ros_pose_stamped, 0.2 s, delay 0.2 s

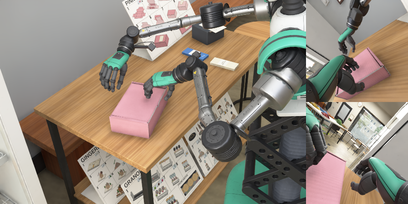R 671 78 118, 11 41 -91, 24 87 42, 32, tips 15 24 124, 21 70 125, 4 70 125, -13 71 122, -27 73 109. L 502 76 100, 25 -1 -97, -96 9 -25, 48, tips 16 -15 124, 21 -78 126, 4 -79 126, -12 -76 121, -28 -77 109. Base. Camera 177 1270 1040, 22 -75 -62, -97 -23 -6
right_pose: {position: {x: 0.6709, y: 0.0779, z: 0.1177}, orientation: {x: 0.131, y: 0.967, z: 0.215, w: 0.029}}
right_gripper: {position: 0.0316}
right_thumb: {thumb_x: 0.0150, thumb_y: 0.0237, thumb_z: 0.1238}
right_index: {index_x: 0.0211, index_y: 0.0703, index_z: 0.1253}
right_middle: {middle_x: 0.0040, middle_y: 0.0701, middle_z: 0.1252}
right_ring: {ring_x: -0.0125, ring_y: 0.0708, ring_z: 0.1215}
right_little: {little_x: -0.0271, little_y: 0.0727, little_z: 0.1089}
left_pose: {position: {x: 0.5024, y: 0.0756, z: 0.0996}, orientation: {x: -0.668, y: 0.734, z: -0.090, w: 0.088}}
left_gripper: {position: 0.0478}
left_thumb: {thumb_x: 0.0156, thumb_y: -0.0154, thumb_z: 0.1242}
left_index: {index_x: 0.0209, index_y: -0.0779, index_z: 0.1257}
left_middle: {middle_x: 0.0040, middle_y: -0.0785, middle_z: 0.1255}
left_ring: {ring_x: -0.0125, ring_y: -0.0760, ring_z: 0.1215}
left_little: {little_x: -0.0279, little_y: -0.0766, little_z: 0.1094}
base: {forward: 0.0000, left: 0.0000, turn_left: 0.000}

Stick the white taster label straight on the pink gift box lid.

right_pose: {position: {x: 0.6569, y: 0.0781, z: 0.1666}, orientation: {x: 0.132, y: 0.967, z: 0.216, w: 0.029}}
right_gripper: {position: 0.0312}
right_thumb: {thumb_x: 0.0152, thumb_y: 0.0238, thumb_z: 0.1247}
right_middle: {middle_x: 0.0040, middle_y: 0.0703, middle_z: 0.1252}
right_ring: {ring_x: -0.0125, ring_y: 0.0710, ring_z: 0.1215}
right_little: {little_x: -0.0271, little_y: 0.0729, little_z: 0.1089}
left_pose: {position: {x: 0.5024, y: 0.0755, z: 0.1261}, orientation: {x: -0.668, y: 0.734, z: -0.090, w: 0.088}}
left_gripper: {position: 0.0480}
left_thumb: {thumb_x: 0.0146, thumb_y: -0.0154, thumb_z: 0.1243}
left_index: {index_x: 0.0209, index_y: -0.0780, index_z: 0.1257}
left_middle: {middle_x: 0.0041, middle_y: -0.0791, middle_z: 0.1259}
left_ring: {ring_x: -0.0125, ring_y: -0.0788, ring_z: 0.1215}
left_little: {little_x: -0.0279, little_y: -0.0803, little_z: 0.1094}
base: {forward: -0.0001, left: 0.0000, turn_left: 0.000}
